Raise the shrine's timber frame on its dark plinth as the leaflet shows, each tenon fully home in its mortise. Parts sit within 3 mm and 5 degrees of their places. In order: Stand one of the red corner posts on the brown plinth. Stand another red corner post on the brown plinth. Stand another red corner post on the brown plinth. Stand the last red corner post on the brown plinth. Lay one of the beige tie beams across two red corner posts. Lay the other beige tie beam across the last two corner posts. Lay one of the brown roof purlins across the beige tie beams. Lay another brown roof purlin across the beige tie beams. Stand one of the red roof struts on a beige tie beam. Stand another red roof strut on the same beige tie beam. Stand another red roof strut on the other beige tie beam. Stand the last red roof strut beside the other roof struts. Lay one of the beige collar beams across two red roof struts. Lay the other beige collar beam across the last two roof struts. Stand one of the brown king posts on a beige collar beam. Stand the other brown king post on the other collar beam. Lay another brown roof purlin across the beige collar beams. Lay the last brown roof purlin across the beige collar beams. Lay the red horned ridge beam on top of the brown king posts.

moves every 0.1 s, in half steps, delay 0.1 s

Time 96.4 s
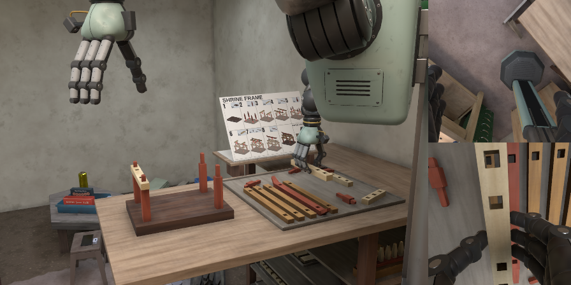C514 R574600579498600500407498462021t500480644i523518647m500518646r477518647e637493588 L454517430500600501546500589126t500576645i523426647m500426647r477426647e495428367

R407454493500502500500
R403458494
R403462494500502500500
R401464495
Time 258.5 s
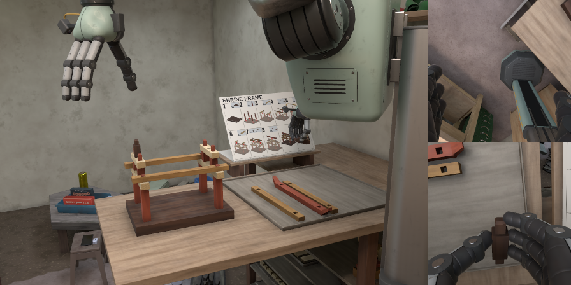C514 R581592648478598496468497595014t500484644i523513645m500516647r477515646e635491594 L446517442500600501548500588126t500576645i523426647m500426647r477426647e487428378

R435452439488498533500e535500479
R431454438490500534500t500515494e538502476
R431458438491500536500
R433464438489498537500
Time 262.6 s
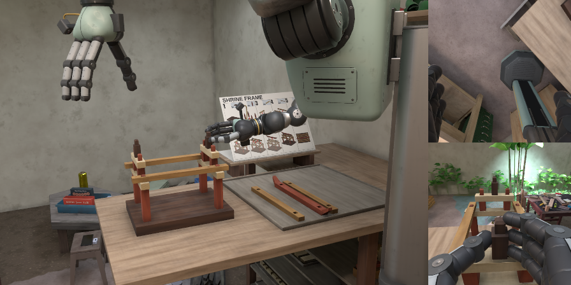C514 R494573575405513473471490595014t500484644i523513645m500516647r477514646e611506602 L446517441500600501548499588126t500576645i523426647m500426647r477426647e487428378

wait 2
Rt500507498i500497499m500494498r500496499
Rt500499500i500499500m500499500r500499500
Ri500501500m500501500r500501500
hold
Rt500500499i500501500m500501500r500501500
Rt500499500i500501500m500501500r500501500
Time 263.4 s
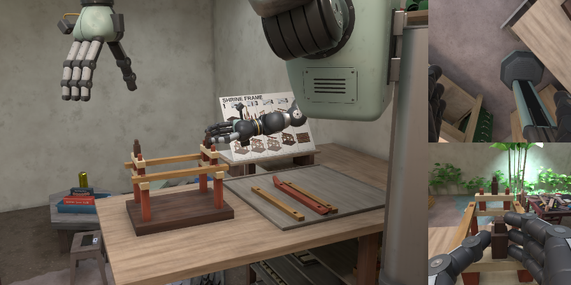C514 R494574575405513473471490595018t500482644i523515646m500517647r477516647e611506602 L446517441500600501548499588126t500576645i523426647m500426647r477426647e487428378

Rt500498500i500503500m500503500r500503500
Rt500498500
hold
R502498498i500502500r500502500
R508494498t500497501i500505501m500503500r500504500
R519488502t500496501r500504500
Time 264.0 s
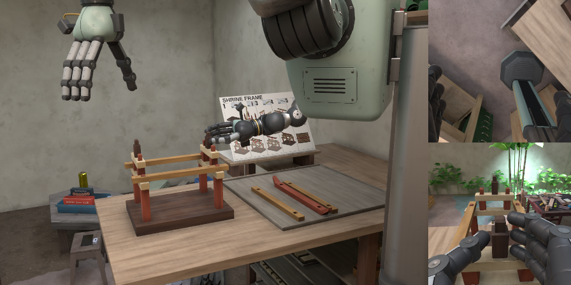C514 R495574575405513473471490595024t500479644i523519646m500521647r477520647e611506602 L446517441500600501548500588126t500576645i523426647m500426647r477426647e487428378

R530482507504498499500
R540478507509498496500i500502500
R548480505517498491500
R553486500526494487500
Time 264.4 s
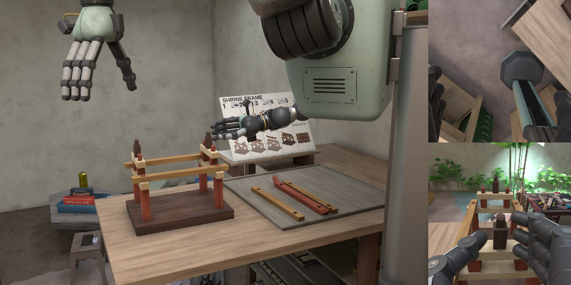C514 R503570577406519473470485594029t500476645i523522647m500523647r477523647e622500600 L446517441500600501548499588126t500576645i523426647m500426647r477426647e487428378

R558496497533492483500t500498500i500501500m500501500r500501500
R562506494541488480500i500501500
R564514494548482474500t500499500
R562520494554478471500
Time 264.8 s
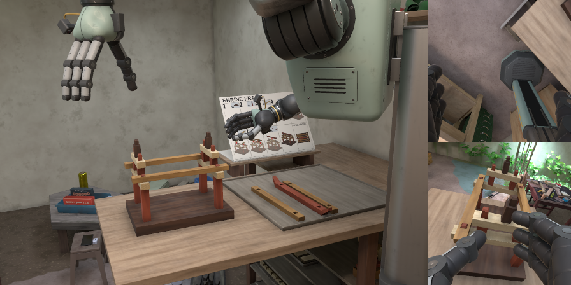C514 R516572576412541474458462583031t500474645i523523647m500524647r477523647e637492593 L446517441500600501548499588126t500576645i523426647m500426647r477426647e487428378

R562526492555474469500
R557528491552470465500
R553530492550466466500
R550534494548462464500
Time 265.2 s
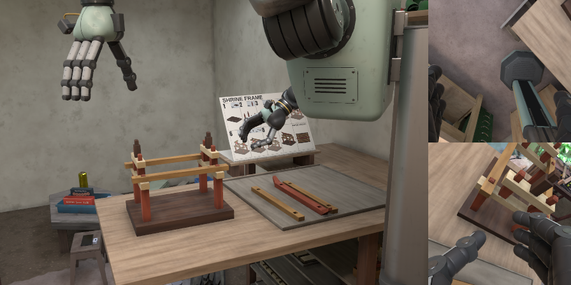C514 R529579575431569480432447552032t500474645i523524647m500524647r477524647e643488589 L446517441500600501548500588126t500576645i523426647m500426647r477426647e487427378

R546538493544458463500
R541544492542456463500
R539550492538454462500
R535554493533454461500
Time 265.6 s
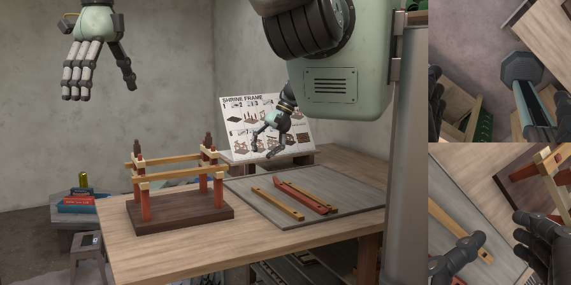C514 R539590574458590488409459509032t500474645i523524647m500524647r477524647e635490594 L446517441500600501548500588126t500576645i523426647m500426647r477426647e487427378

R529558492529454462500
R523560492523456463500
R519560492518462468500
R517558495513468473500e410536521
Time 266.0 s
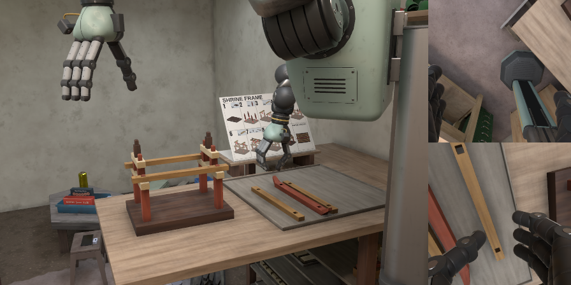C514 R545603574486599497405486473032t500474645i523524647m500524647r477524647e616499602 L446517441500600501548500588126t500576645i523426647m500426647r477426647e487427378

R515554495508474478500
R511548496507482484500
R511544494504490489500
R507538497
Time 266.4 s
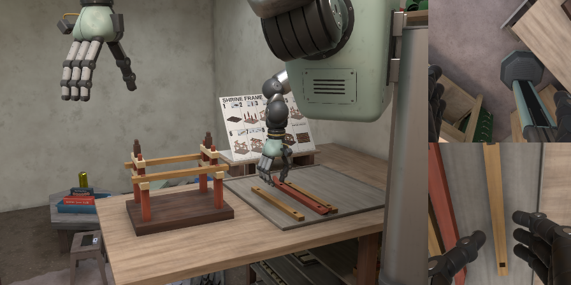C514 R548614573500600501409500459032t500474645i523524647m500524647r477524647e604505604 L446517441500600501548500588126t500576645i523426647m500426647r477426647e487428378

R504526499
R504512497
hold
R500498498
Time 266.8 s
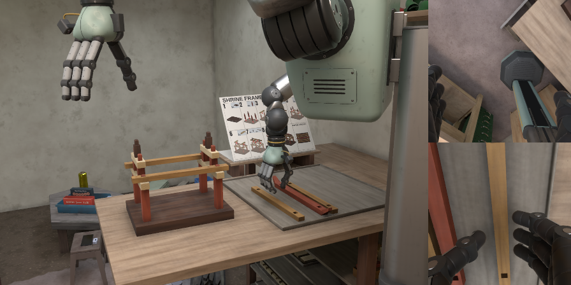C514 R548618573500600501409500459032t500474645i523524647m500524647r477524647e603507603 L446517441500600501548499588126t500576645i523426647m500426647r477426647e487428378

hold
R498506500
R495520505
R495532505
R498538502500502502500
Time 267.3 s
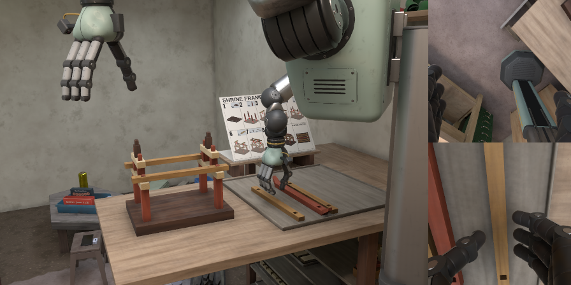C514 R547621574500600501409500459032t500474645i523524647m500524647r477524647e601509603 L446517441500600501548499588126t500576645i523426647m500426647r477426647e487428378

R500536502
R502530500
R502524500
R502518500
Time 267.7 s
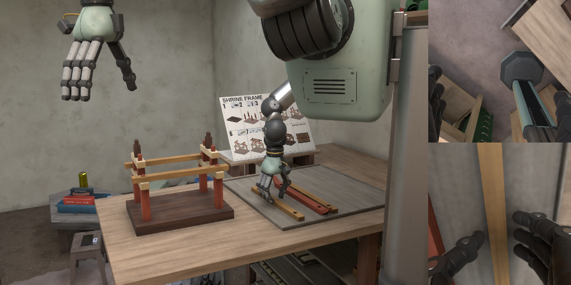C514 R547629575499600501408500460032t500474645i523524647m500524647r477524647e599512603 L446517441500600501548500588126t500576645i523426647m500426647r477426647e487428378

R502510498
hold
hold
Rt500502500i500498500m500497500r500498500
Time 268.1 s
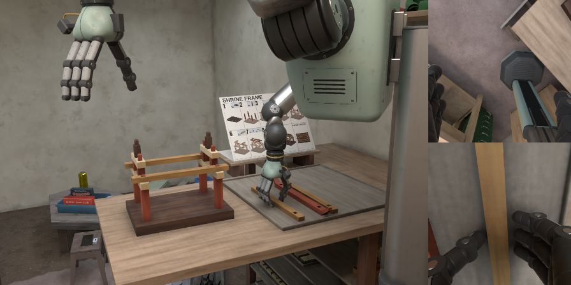C514 R547631575499600501409499460031t500475645i523524647m500524647r477524647e599513603 L446517441500600501548499588126t500576645i523426647m500426647r477426647e487428378

Rt500506500i500495500m500494500r500495500
Ri500495500m500494500r500495500
Rt500506500i500495500m500494500r500495500
Rt500500499i500495500m500495500r500495500
Rt500505498i500498499m500497498r500498499
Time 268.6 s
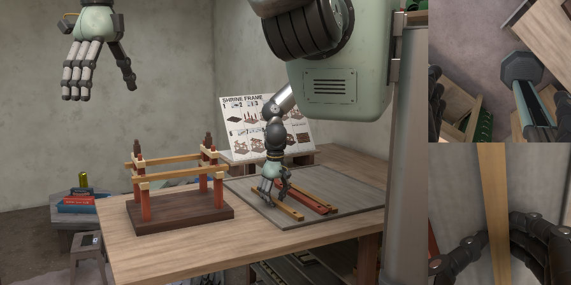C514 R547631575499600501408499460021t500479645i523519647m500518647r477519647e599512603 L446517441500600501548499588126t500576645i523426647m500426647r477426647e487428378

Rt500513495i500495498m500494497r500495498
Rt500520492i500493497m500491496r500493497
Rt500519492i500492497r500492497
Ri500491497m500489497r500491497
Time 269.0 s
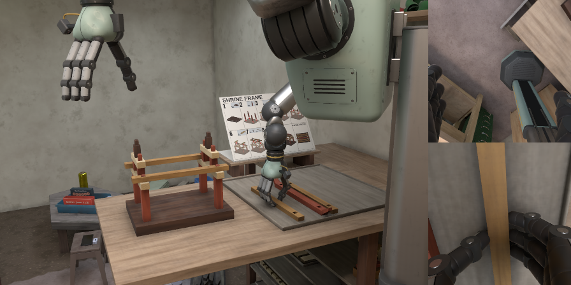C514 R547631575499600501408499460019t500481644i523518646m500517647r477518646e599513603 L446517441500600501548499588126t500576645i523426647m500426647r477426647e487428378

hold
hold
R500484500
R497468505
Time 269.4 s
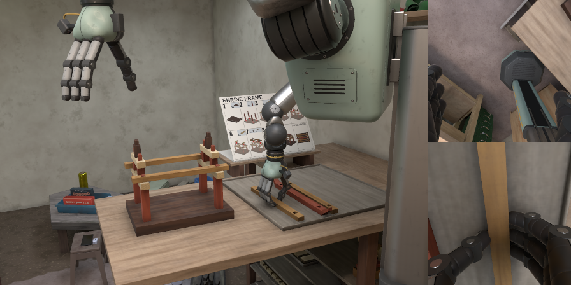C514 R547630575499600501409499460018t500481644i523518646m500517647r477517646e599512603 L446517441500600501548499588126t500576645i523426647m500426647r477426647e487428378

R494454511500496500500
R489444518500492500500e505470505
R485434527500486500500
R476426533500480500500
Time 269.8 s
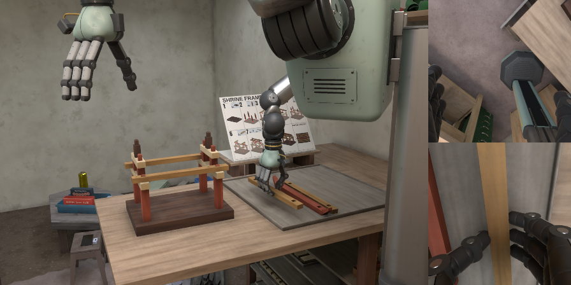C514 R545618579499600501411499454018t500481644i523518646m500517647r477517646e602506604 L446517441500600501548500588126t500576645i523426647m500426647r477426647e487427378

R467422539500474498500
R459420540500470498500
R453424542500468500500t500517494
R450428538500466500500
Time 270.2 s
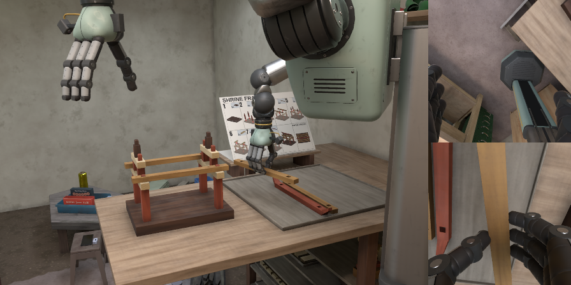C514 R536601588499600500423499436018t500481644i523518646m500517647r477517646e601500605 L446517441500600501548500588126t500576645i523426647m500426647r477426647e487428378

R447434533500464498500
R444440527500466500500e452478505
R439444522500466500500e446468504
R436446518500464500500t500516494i500492497m500490496r500492497e436460504
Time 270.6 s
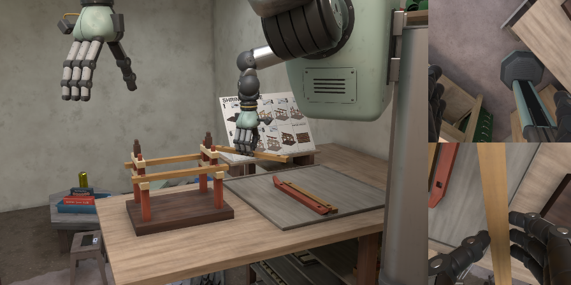C514 R524588595499600500443499418018t500481645i523518646m500517647r477517646e592495606 L446517441500600501548500588126t500576645i523426647m500426647r477426647e487428378

R435450512500464500500e433456499 Le499500504
R435454510500466500500t500515494e429450493
R432456507502466500500e427450490
R431460503502466500500e428450485
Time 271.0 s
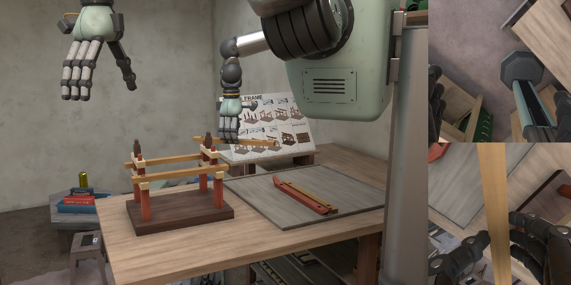C514 R509578597499600499468499405018t500481645i523518646m500517647r477517646e578484604 L446517441500600501548500588126t500576645i523426647m500426647r477426647e487428378

R429462499500466500500e423452478
R424462496500466502500e422462474
R423464490500466502500
R421466483500464500500
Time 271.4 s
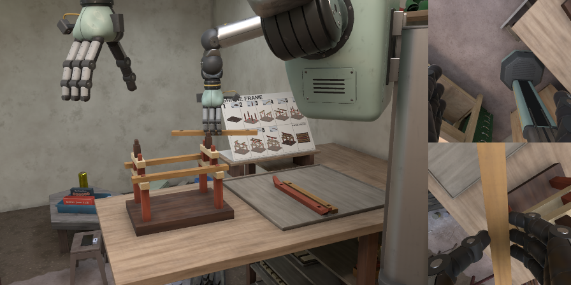C514 R492570597499600499493499400018t500481645i523518646m500517647r477517646e562476599 L446517441500600501548500588126t500576645i523426647m500426647r477426647e487428377

R418470475500464500500
R414472466500466502500
R420478452500470502500
R426484441500472502500
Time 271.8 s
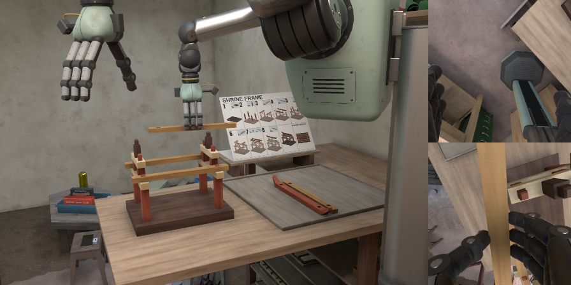C514 R475565591499600499517499401018t500481645i523517646m500517647r477517646e549473593 L446517441500600501548500588126t500576645i523426647m500426647r477426647e487428377

R439494438500476500500
R454504442500482500500
R471512453500490502500
R483518463
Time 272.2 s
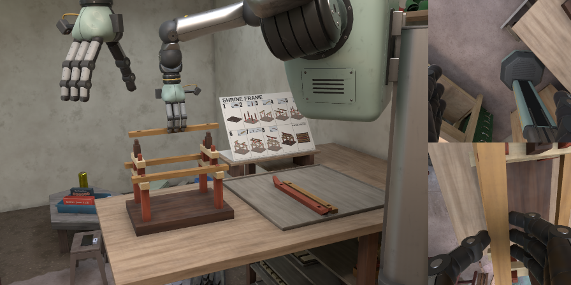C514 R462565577500600499533499406018t500481645i523517646m500517647r477517646e533474582 L446517441500600501548499588126t500576645i523426647m500426647r477426647e488428377

R494520477500498502500
R500518490
R501510496498500500500
hold
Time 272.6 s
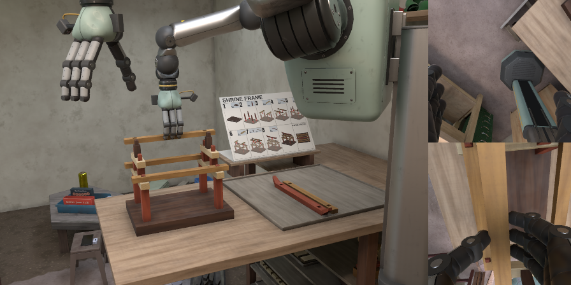C514 R460569574499600499534499406018t500481645i523518646m500517647r477517646e531476580 L446517441500600501548499588126t500576645i523426647m500426647r477426647e488428377

hold
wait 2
R504498501
R507498503e497496496
R507498503e497496496
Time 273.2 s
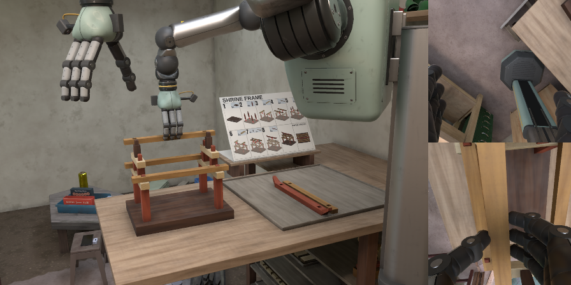C514 R460569574499600499534499406018t500481645i523518646m500517647r477517646e531476580 L446517441500600501548499588126t500576645i523426647m500426647r477426647e488428377

Re495498495
hold
R504498499
hold
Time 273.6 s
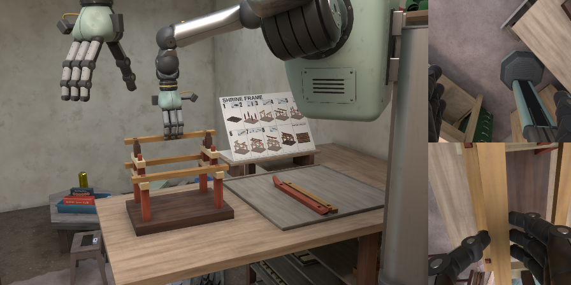C514 R461569574499600499534499406018t500481645i523518646m500517647r477517646e532475580 L446517441500600501548499588126t500576645i523426647m500426647r477426647e487428377

R504502499
R504504499500498500500
R502506500
R502506498
R502506498498500498500
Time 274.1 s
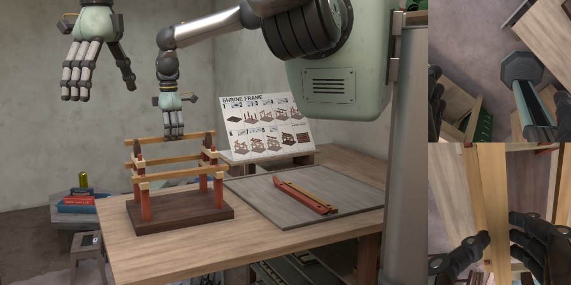C514 R460570574499600498534499406018t500481645i523518646m500517647r477517646e531476580 L446517441500600501548499588126t500576645i523426647m500426647r477426647e487428377

R502504500
R504506499
R504506499
R504506499
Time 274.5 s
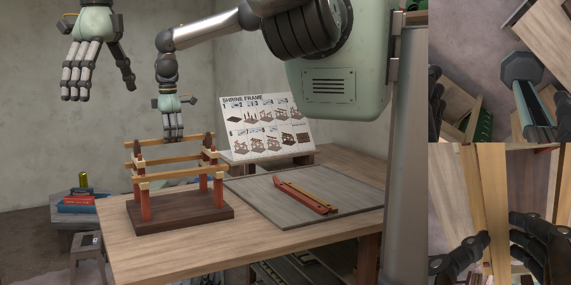C514 R460572574500600497534498406018t500481645i523518646m500517647r477517646e530477580 L446517441500600501548499588126t500576645i523426647m500426647r477426647e487428377

R504508499
R504508499
R504508499
R504508499
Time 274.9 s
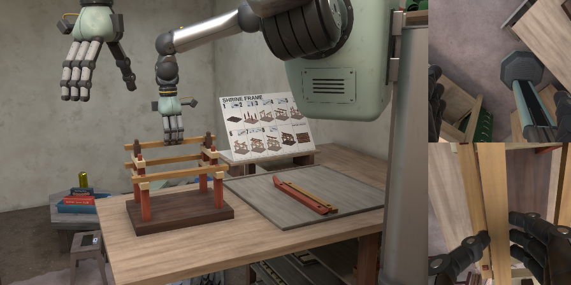C514 R460574574500600497534498406018t500481645i523518646m500517647r477517646e530478580 L446517441500600501548499588126t500576645i523426647m500426647r477426647e487428377

R504508499
R502508500
R502508502
R504506501
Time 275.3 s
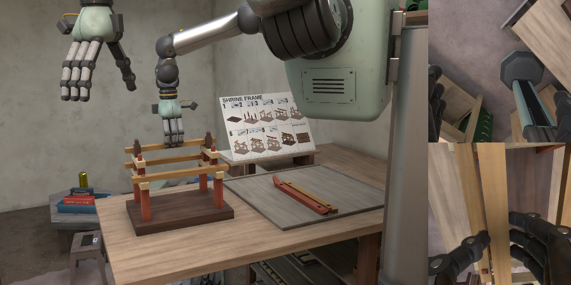C514 R460576574500600497534498406018t500481645i523517646m500517647r477517646e530480580 L446517441500600501548499588126t500576645i523426647m500426647r477426647e487428377

R504506499
R504504499
hold
hold
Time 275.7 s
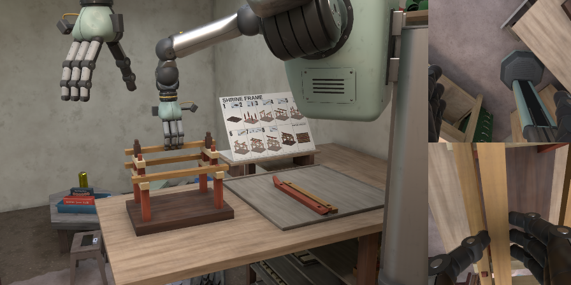C514 R460578574500600498534498406018t500481645i523517646m500517647r477517646e530480580 L446517441500600501548499588126t500576645i523426647m500426647r477426647e487428377

R504500499t500509496i500495498m500494498r500495498
Rt500502500i500499500m500499500r500499500
R504500499500498500500t500499500i500501500m500501500r500501500
hold
Ri500501500m500501500r500501500
Rt500499500i500501500m500501500r500501500
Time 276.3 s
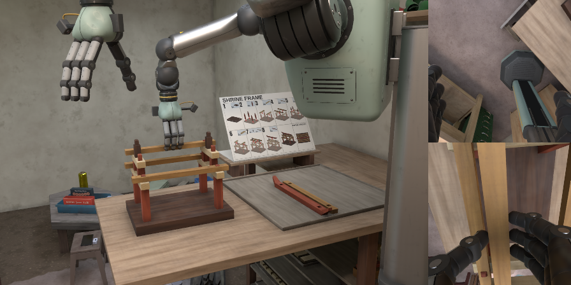C514 R460578574500600498535498406022t500479645i523519646m500519647r477519646e530480580 L446517441500600501548499588126t500576645i523426647m500426647r477426647e487428377

Rt500497500i500503500m500503500r500503500
hold
hold
Rm500502500
R504494501t500498500i500502500m500503500r500503500
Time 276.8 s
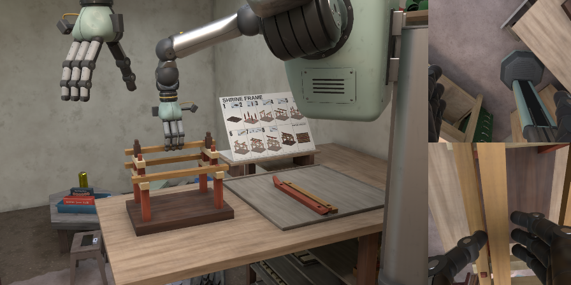C514 R460578574500600498535498406028t500476645i523522646m500522647r477522646e530480580 L446517441500600501548499588126t500576645i523426647m500426647r477426647e487428377

R504482501t500497500i500503500m500503500r500503500
R508466500r500503500
R515454501500498500500
R527446503500492500500
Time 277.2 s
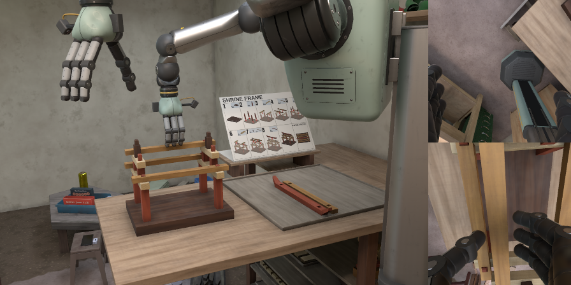C514 R461573574500600498535498406033t500474645i523524647m500524647r477524646e531478580 L446517441500600501548499588126t500576645i523426647m500426647r477426647e487428377

R544440506500486500500
R561438509500482502500e552444527
R580448511500478500500e565442530
R594460512500474500500e576458536
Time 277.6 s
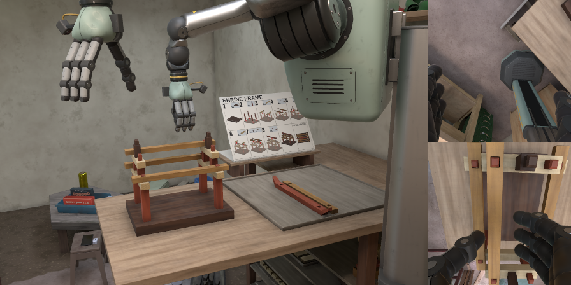C514 R474559576500600498548499412034t500473645i523525647m500525647r477525646e544466588 L446517441500600501548499588126t500576645i523426647m500426647r477426647e488428377

R602478513500470500500
R602496513500468500500
R600514513500466500500
R594530511500466498500
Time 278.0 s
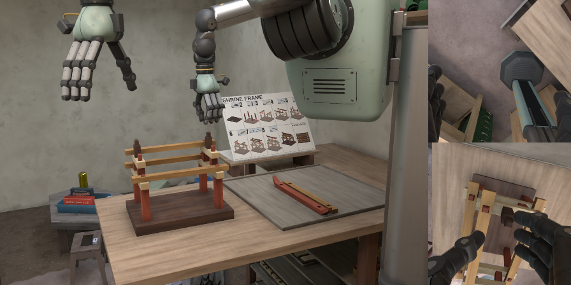C514 R496558579499600499568500426034t500473645i523525647m500525647r477525646e564463597 L446517441500600501548499588126t500576645i523426647m500426647r477426647e487428377

R585544508500466498500
R575556508500464500500
R566566506500464500500
R560570505500464500500
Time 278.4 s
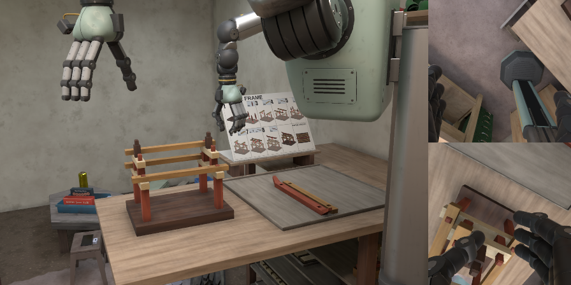C514 R512571580499600499585500447034t500473645i523525647m500525647r477525646e577470602 L446517441500600501548499588126t500576645i523426647m500426647r477426647e487428377

R556572504502464500500e534546516
R554570504502466500500e533558514
R558572505500466500500e539558511
R560568507500466502500e551556509
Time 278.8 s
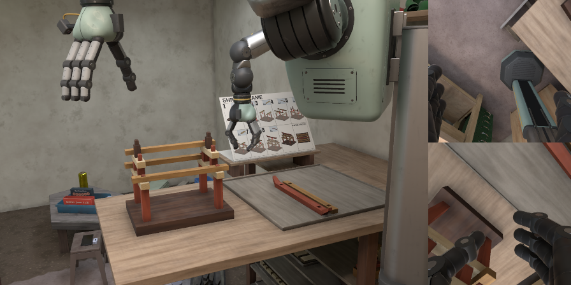C514 R524587582500600499596500472034t500473645i523525647m500525647r477525646e585482605 L446517441500600501548499588126t500576645i523426647m500426647r477426647e487428377

R569560507500464502500e560550505
R578552505500464500500e569544501 Le499498504
R587544508502466500500e578534495
R595534508502466502500e593526486
